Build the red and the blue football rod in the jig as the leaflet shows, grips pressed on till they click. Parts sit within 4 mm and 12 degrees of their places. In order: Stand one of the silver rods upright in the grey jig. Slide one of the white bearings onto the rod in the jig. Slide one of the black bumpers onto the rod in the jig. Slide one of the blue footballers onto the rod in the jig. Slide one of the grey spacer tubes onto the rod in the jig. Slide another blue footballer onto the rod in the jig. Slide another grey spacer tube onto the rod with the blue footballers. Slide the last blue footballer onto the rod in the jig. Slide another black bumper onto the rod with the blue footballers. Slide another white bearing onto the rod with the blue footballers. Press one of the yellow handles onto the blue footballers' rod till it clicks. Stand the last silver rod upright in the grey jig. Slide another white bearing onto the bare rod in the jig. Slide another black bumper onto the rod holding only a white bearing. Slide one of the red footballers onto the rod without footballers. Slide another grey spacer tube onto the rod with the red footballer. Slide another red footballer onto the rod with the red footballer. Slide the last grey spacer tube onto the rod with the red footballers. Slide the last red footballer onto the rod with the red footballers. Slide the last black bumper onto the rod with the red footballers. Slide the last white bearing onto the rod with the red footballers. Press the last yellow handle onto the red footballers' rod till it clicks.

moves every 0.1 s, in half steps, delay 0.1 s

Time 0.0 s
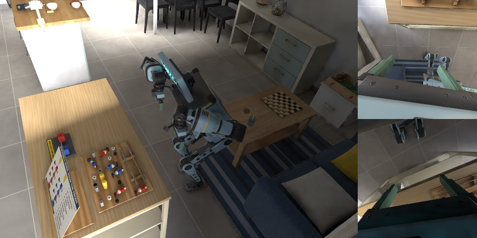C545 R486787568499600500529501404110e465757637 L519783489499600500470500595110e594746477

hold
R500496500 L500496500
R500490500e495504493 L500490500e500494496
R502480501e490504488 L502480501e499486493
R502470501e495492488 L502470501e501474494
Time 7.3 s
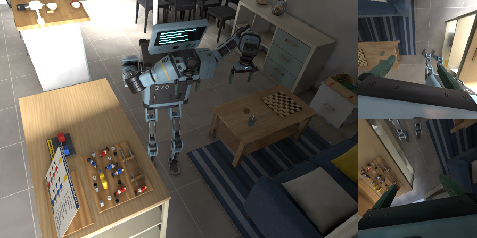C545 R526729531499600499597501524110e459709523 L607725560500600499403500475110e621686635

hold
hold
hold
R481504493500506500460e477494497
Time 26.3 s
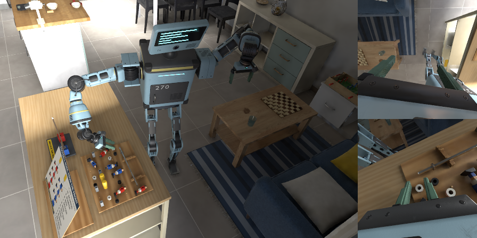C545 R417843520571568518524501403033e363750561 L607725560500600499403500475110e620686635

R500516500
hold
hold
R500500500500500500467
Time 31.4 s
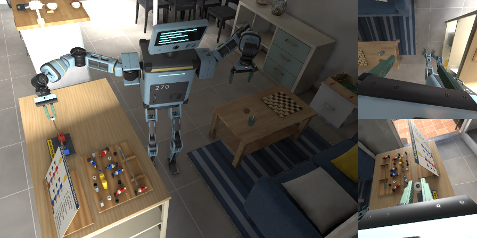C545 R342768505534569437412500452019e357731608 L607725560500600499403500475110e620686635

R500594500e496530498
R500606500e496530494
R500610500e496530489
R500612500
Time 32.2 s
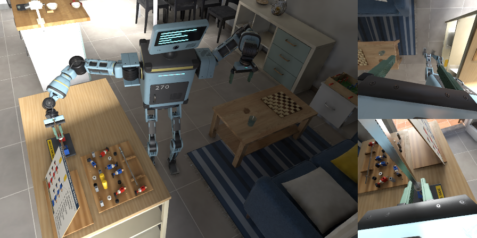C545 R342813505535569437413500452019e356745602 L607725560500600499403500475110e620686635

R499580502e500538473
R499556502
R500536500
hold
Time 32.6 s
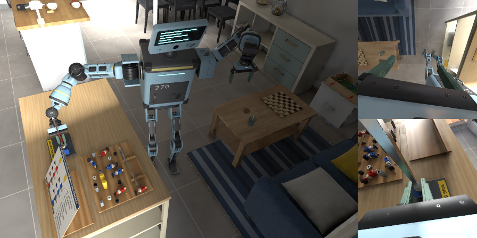C545 R342831505535569437413500452019e356752596 L607725560500600499403500475110e620685635

R500504500500500500514
hold
hold
hold
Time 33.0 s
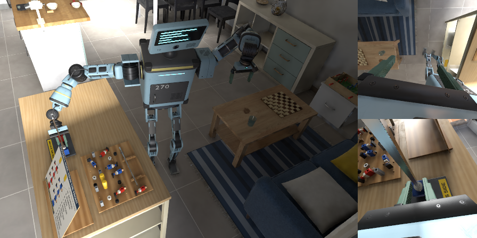C545 R342833505535569437412500452033e356753595 L607725560500600499403500475110e620685635

hold
hold
R493490514
R486480531
R488472550500498500500
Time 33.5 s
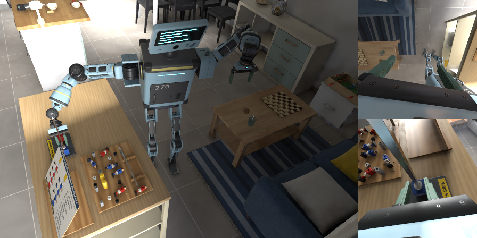C545 R341832507535569437412500452033e356753596 L607725560500600499403500475110e620685635

R502468562500494500500
R534474571500488500500
R569480571500484500500
R595486560500482500500
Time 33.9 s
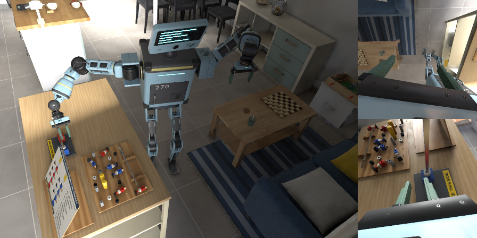C545 R344826519538569438415500448033e356748609 L607725560500600499403500475110e620685635

R611492543500478500500
R618498524501476498500
R621504510501476498500
R620506494501476498500e496494482
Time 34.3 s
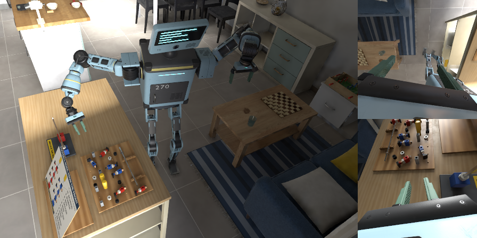C545 R370824529548569446425500433033e359742620 L607725560500600499403500475110e620685635

R619506482501476498500
R616506469498476499500
R611508458498478499500
R605512448501480498500
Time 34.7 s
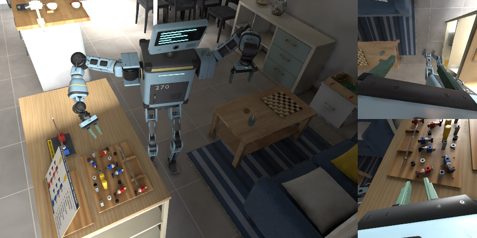C545 R396825524557569455439499421033e357741611 L607725560500600499403500475110e620686635

R600514441501484498500
R586518441500488500500
R570522446500492500500
R547524461
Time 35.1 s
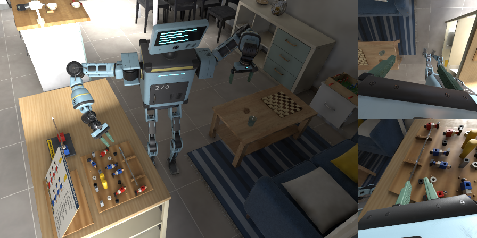C545 R416829512562569462448500415033e356743589 L607725560500600499403500475110e620685635

R524524479
R509514491
hold
hold
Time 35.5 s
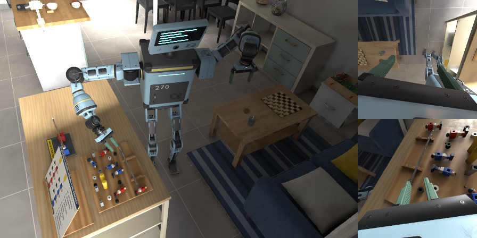C545 R421833507562569463449500414033e357746578 L607725560500600499403500475110e620686635

hold
hold
R497518501
R497538501
R500550500
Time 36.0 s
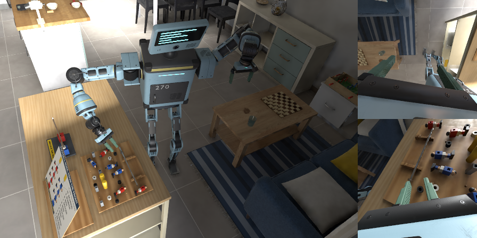C545 R421836507562569463448500414033e357746578 L607725560500600499403500475110e620686635

R502550501
R500542500
R500530500
R500516500
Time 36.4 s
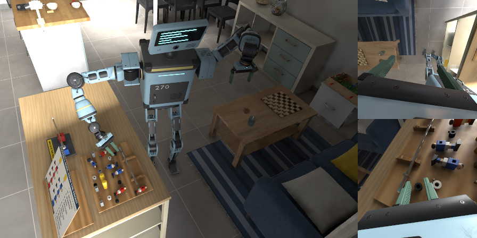C545 R421845507562569463449500414033e360749570 L607725560500600499403500475110e620686635

R499506502
hold
R500500500
R500500500500500500467
hold
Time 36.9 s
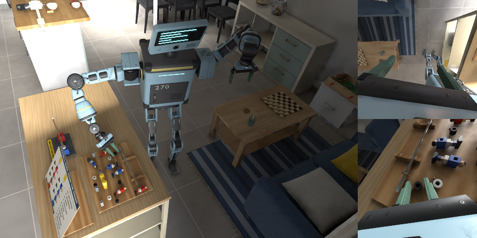C545 R421847507562569463448500414033e360750569 L607725560500600499403500475110e620686635

hold
hold
hold
hold
R498480499500502500500
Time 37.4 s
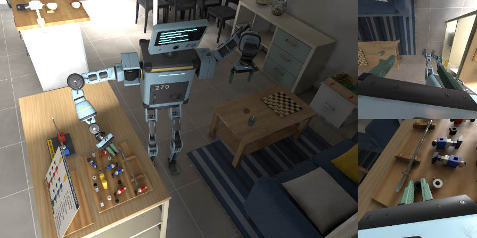C545 R421847508562569463449500414018e360750569 L607725560500600499403500475110e620686635

R494454499500504500500
R479430498500506500500e483472556 Le499500502
R461410498500508500500e484456566 Le499500502
R444400501500512500500
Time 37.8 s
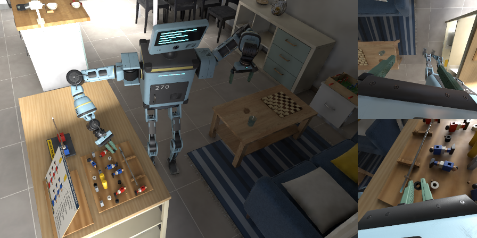C545 R419838507561569461446500416018e358747576 L607725560500600499403500475110e620686635

R435396496500516500500
R428398495501518498500
R426400496501518498500
R423402497500518500500
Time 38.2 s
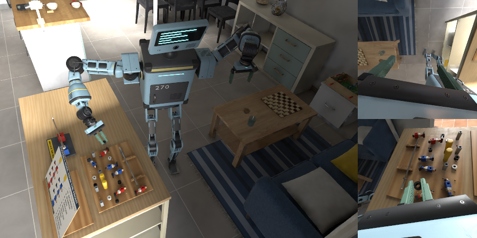C545 R405815507556569454437500423018e356735593 L607725560500600499403500475110e620685635

R420404498500520500500
R419404497500520500500
R417406496500520500500
R414408497500520500500
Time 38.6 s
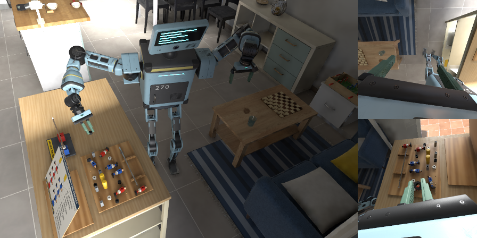C545 R387793506548569446426500433018e358726606 L607725560500600499403500475110e620685635

R412410496498520499500e510486530
R410412497498518499500
R409416499500516500500
R404424498500514500500
